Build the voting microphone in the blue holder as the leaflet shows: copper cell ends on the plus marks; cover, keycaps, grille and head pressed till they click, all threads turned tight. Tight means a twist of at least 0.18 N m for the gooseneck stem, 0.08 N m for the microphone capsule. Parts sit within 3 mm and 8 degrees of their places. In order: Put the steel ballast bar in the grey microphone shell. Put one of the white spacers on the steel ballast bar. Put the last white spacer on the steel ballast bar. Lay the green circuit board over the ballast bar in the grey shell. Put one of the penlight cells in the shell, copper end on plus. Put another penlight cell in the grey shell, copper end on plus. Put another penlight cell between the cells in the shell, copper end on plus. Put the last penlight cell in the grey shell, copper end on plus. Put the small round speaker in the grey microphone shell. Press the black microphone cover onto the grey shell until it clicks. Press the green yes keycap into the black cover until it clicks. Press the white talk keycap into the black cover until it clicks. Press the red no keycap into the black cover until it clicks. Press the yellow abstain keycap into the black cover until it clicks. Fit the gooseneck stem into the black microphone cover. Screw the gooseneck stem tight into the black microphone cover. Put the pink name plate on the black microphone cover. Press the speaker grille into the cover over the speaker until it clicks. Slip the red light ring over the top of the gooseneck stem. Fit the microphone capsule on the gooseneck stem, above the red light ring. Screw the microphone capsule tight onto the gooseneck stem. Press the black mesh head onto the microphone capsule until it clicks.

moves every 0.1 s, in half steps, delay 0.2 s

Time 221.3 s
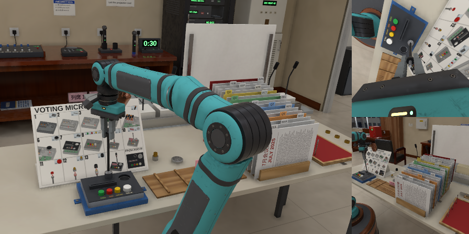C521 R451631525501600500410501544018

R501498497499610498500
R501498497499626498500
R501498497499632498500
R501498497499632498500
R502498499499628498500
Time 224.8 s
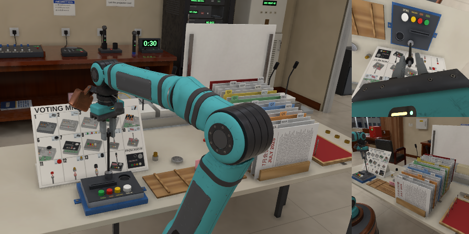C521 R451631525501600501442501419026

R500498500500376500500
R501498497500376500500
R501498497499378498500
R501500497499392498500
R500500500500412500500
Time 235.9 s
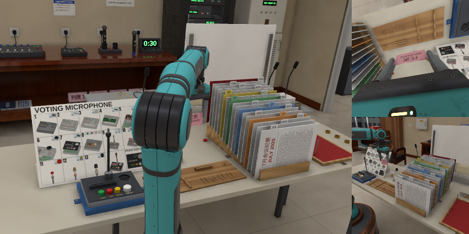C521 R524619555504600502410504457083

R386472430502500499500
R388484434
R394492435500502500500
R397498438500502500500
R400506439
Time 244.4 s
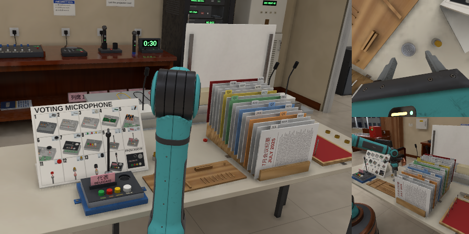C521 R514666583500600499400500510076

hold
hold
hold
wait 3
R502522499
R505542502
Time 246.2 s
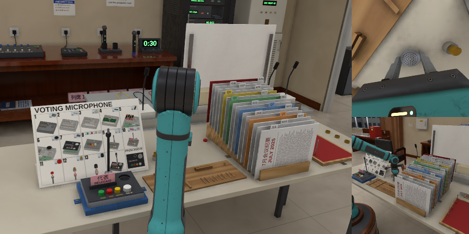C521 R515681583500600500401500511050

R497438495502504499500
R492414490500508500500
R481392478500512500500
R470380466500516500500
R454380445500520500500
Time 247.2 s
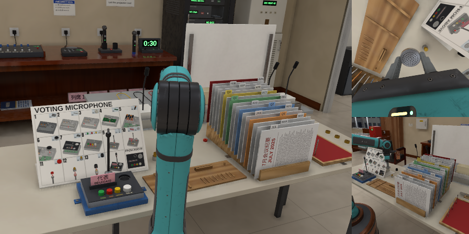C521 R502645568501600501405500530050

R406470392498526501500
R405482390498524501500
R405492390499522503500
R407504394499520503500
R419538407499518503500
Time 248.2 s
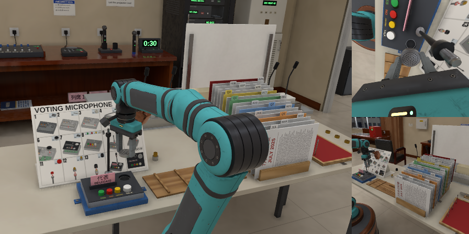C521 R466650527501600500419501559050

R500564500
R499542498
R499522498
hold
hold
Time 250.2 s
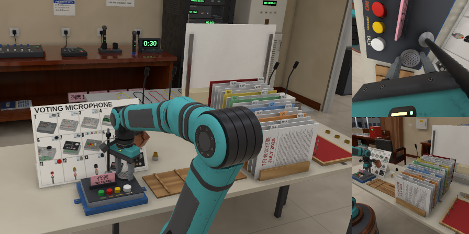C521 R466671527501600500419501559050

R499506498
R501500497
R501496497
R501492497500500500500
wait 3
R501498497
hold
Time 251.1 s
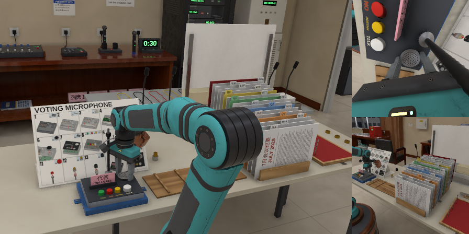C521 R466671527500600500419500559050

hold
hold
R501498497
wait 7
R501498497500500500510
R501498497500500500507
hold
hold
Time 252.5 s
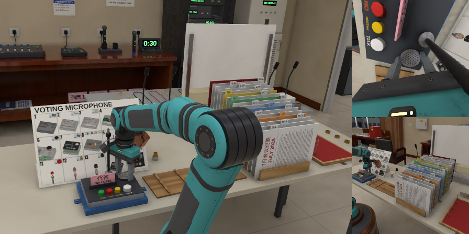C521 R466671527500600500419500559051

hold
R500488500
R500468500
R500442500
R499420498
R499396498
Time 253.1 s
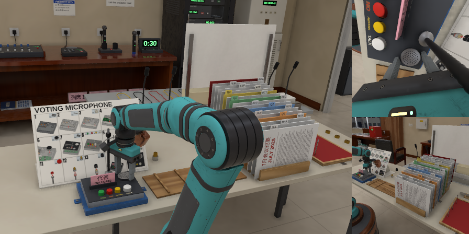C521 R466669527500600500419500559057

R499376498
R514378517498494496500
R539398547494486494500
R565436581491478487500
R583468601490472482500
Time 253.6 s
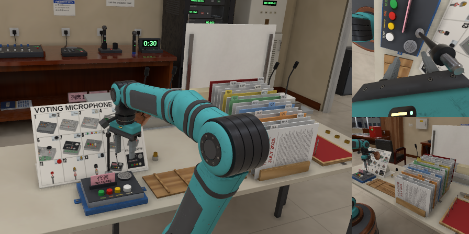C521 R466646528501600500419500558057

R591490612490466478500
R596498616489460476460
R600500619489456472460
R600500619492454468460
R600498619495452466479
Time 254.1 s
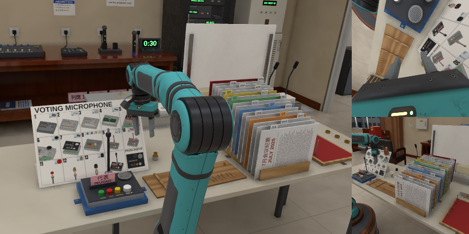C521 R484637550513599494409514538042

R601496620498450467500
R601496620500450466500
R600496623501450465500
R598496624504450466500
R599498626507450467500
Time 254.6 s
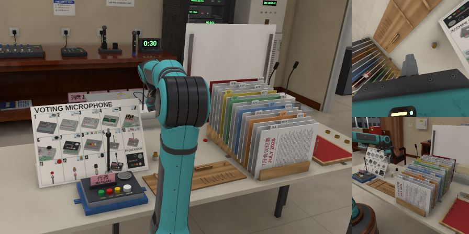C521 R506637577538593499407538502000

R596502625508452468500
R593508624510454469500
R591522624511458474500
R588538618512460475500
R576564602512466480500
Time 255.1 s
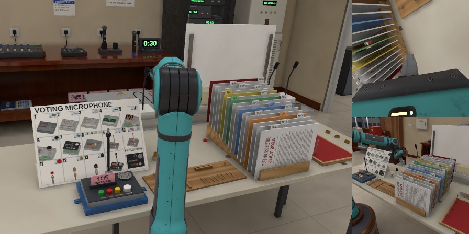C521 R528637606556581520424559472000

R562594580509472484500
R556608560508482489500
R557610551
R557596542
R551582534
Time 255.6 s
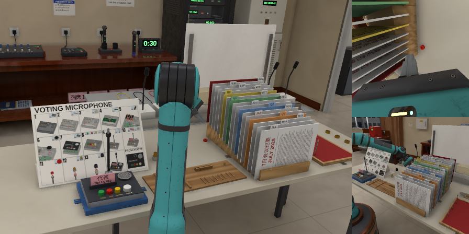C521 R545653628559570539442571461000

R538558523
R527538515
R514520508
hold
R500500500500498500500
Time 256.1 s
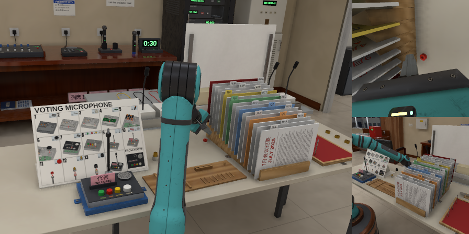C521 R555670635560569541443572461000

hold
hold
hold
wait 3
R498504496
R498512496
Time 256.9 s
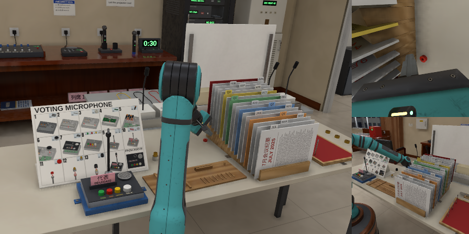C521 R556671636559569541443572460000

R498524496
R499532498
R499534498
R499528498
R499518498
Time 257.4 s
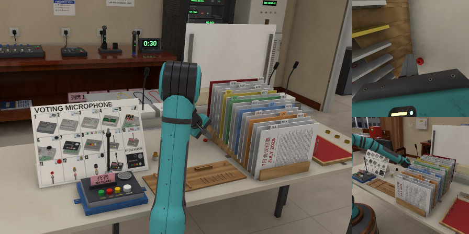C521 R556676636559569541443572460000

R499512498
R498506501
R495502503
R492498507
R491496509
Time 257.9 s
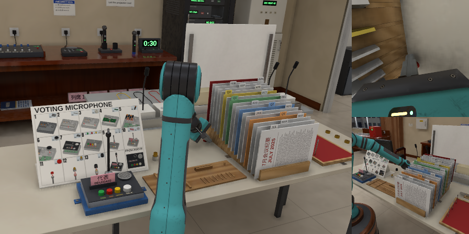C521 R556680636559569541443572460000

R488496516
R484498520
R483498523
R483498523
R483496523
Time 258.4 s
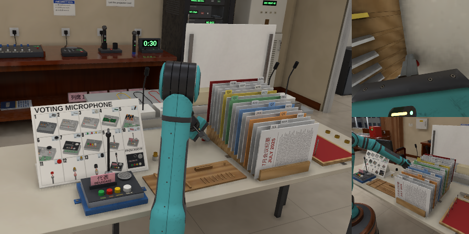C521 R553680640559569541443572460000

R481496524
R479498525
R479498525
R481498524
R483496523
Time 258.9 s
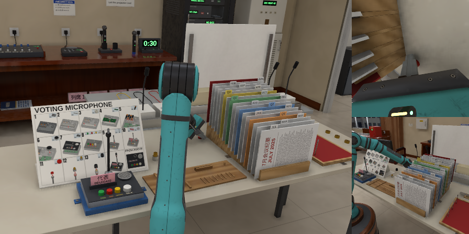C521 R549681646559569541443572460000

R483498523
R481498524
R479498525
R479496525
R481496524
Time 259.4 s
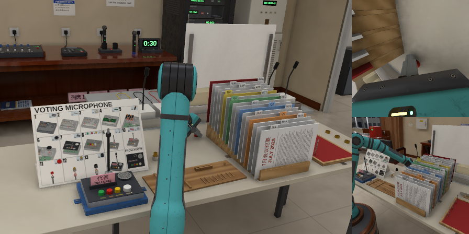C521 R545681651559569541443572460000

R483496523
R487498518
R491498512
hold
hold
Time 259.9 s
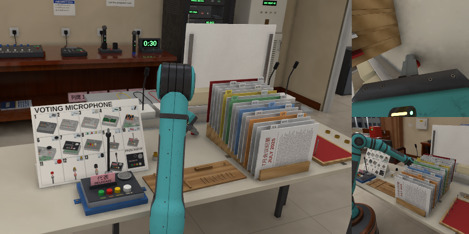C521 R541681657559569541443572460000

R500494496
R503492494
R505484493
R505478493
R502480495
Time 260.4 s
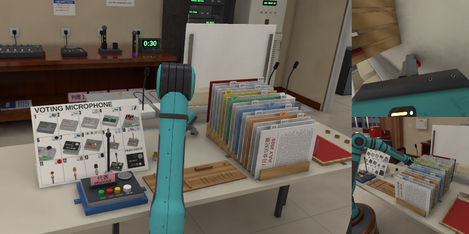C521 R541680657559569541443572460000

hold
hold
hold
R497488490499506503540
R496478480497514506540
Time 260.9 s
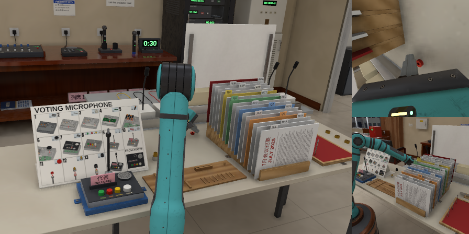C521 R542677656559569541443572460000

R490474462493526513538
R485480449490538519500
R483488443490546524500
R484490447490548524500
R487492452493544520500
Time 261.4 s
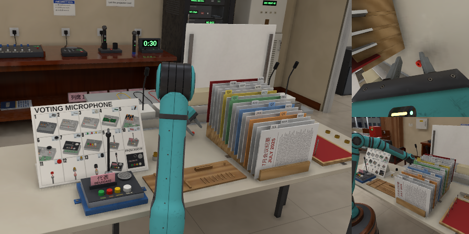C521 R540674650559575530433566466046

R489492458494542519500
R489494463497540515500
R490494469497538515500
R492494473499536514500
R491494475499534514500
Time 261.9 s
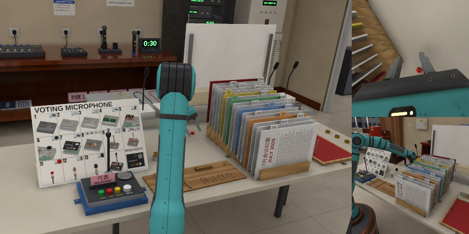C521 R537673640552586505415552493046

R494494481501534513500
R492494486502534512500
R496494493503536514500
R495494498503536514500
R496492505503536514500
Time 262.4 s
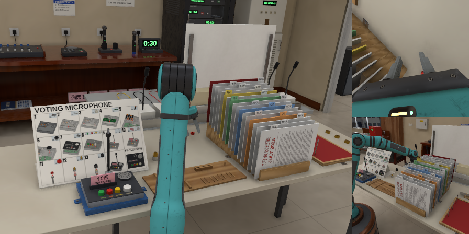C521 R535672635542591493411542517046

R496492509504534511500
R499492514504534511500
R499492519506532511500
R499494523507532512500
R499494528508534511500
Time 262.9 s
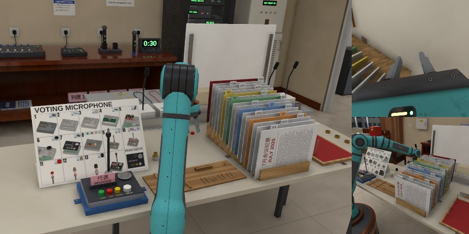C521 R535671637529595486416532543046

R501492531508536511500
R502490533508536511500
R501492536510538510500
R501492538511540512500
R500490541513540511500
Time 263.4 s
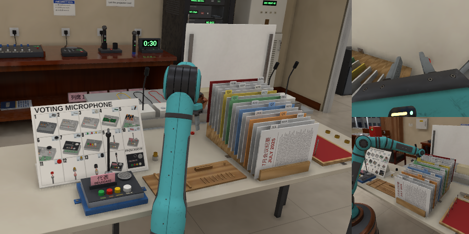C521 R535670645516598486429521567046

R502492540512540509500
R501492538514538508500
R501492536513538507500
R501488536515536506500
R503492535512534505500
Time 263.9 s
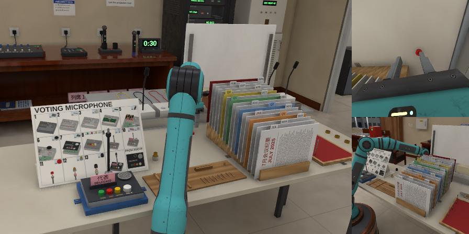C521 R535669654504600492452509587046

R502504529511528503500
R502516520508520502500
R500524512505512502500
R499524503
R498516501
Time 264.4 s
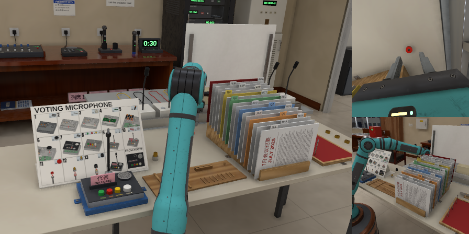C521 R536670661500600500473500596046

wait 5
R498496496
hold
hold
hold
hold
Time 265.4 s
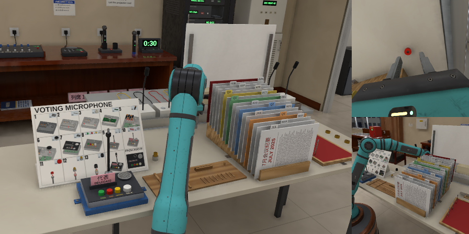C521 R536673661500600500474500597046

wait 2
R499498494500490500500
R497500490500480500500
R496502489500474500500
R496506489502474499500
R498524492
R497540495500492500500
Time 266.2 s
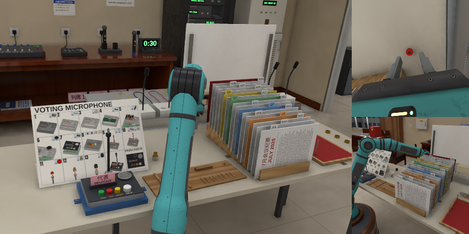C521 R536673660500600500463500593046

R498546496
R499536498
R499518498
R499506498502500499468
hold
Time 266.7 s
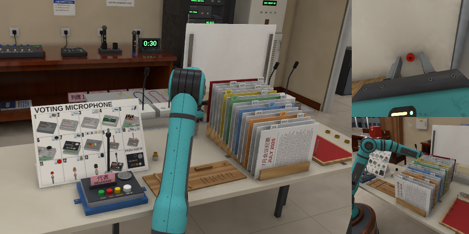C521 R536682659500600500458500591046

R499496498
hold
R499494498
R499482498
R496464497500500500490
R495436496
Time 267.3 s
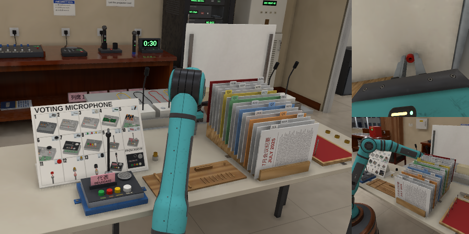C521 R536682659500600500458500591021

R491412491
R483388486
R472374479
R458366469
R446370459
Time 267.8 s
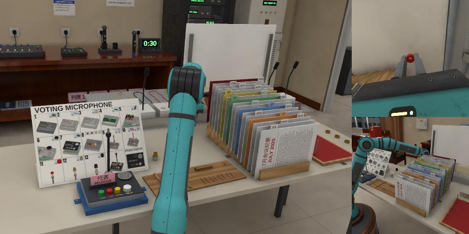C521 R534668658500600501458500591020

R431378449
R422388440498502501500
R412400432
R408410425
R404422421
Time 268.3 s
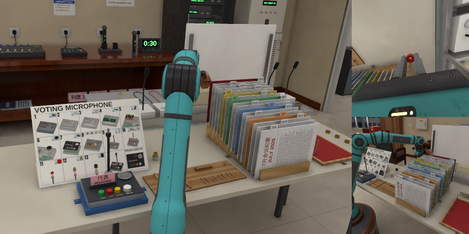C521 R522639649500600501458500591020

R403428414500500500500
R402436408
R400444402
R403452398
R407458394
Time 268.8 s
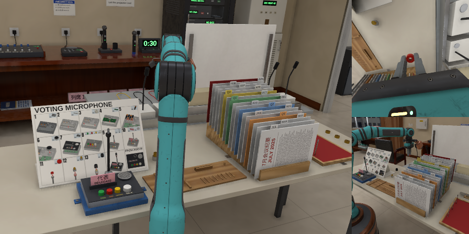C521 R500621631501600501459500591020

R412462386
R417468382
R423472376
R428476373
R435480369498502501500
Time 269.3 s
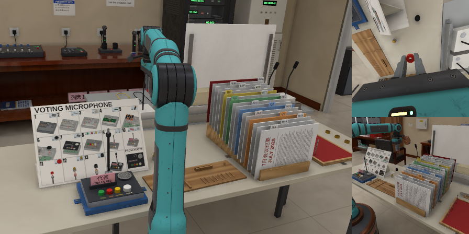C521 R479612606501600501459500591020

R440484366
R447488362
R452490360
R458492357
R460494357
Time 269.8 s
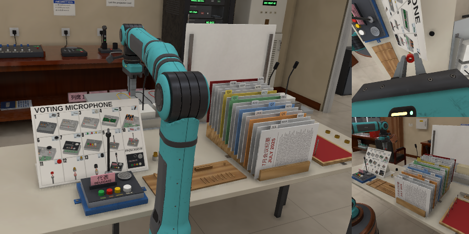C521 R464608576501600501460500591020

R465496357
R469502357
R472514362
R477526376
R483542407
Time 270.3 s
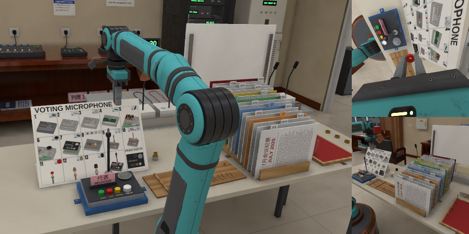C521 R455607544501600501460500592020

R490554440
R494550469
R498538488
hold
hold
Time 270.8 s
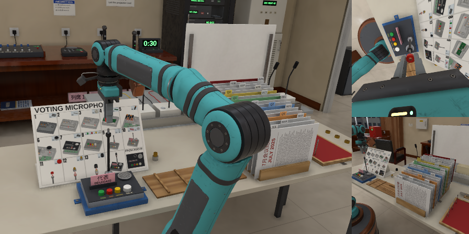C521 R451616525500600500460500591020

R499500498
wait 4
R502500499
hold
hold
hold
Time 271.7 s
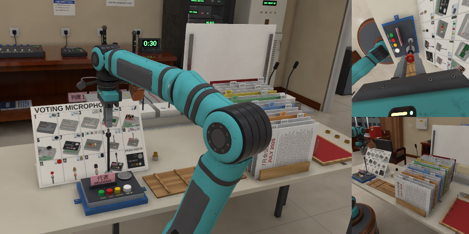C521 R451619525500600500460500591020

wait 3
R501500497
R501504497
R501508497
R500510500
R500512500
R499512498
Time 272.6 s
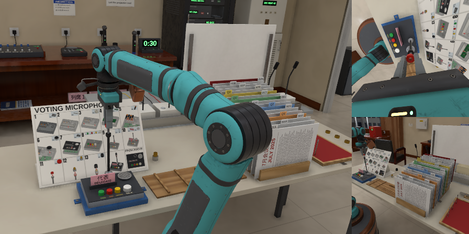C521 R451620524500600500460500591020

R501510497
R501510497
R501510497
R499510498
R499510498
